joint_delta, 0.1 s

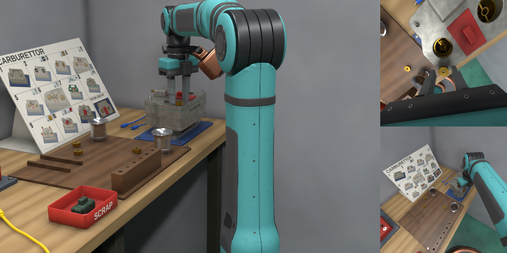R joints 18 -2 99 0 83 156, 608 -180 130, 0 0 -100, 10 -100 0, 38. Camera -736 672 539, 80 -53 -30, -55 -83 0

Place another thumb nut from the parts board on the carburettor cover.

R477497460500544366500
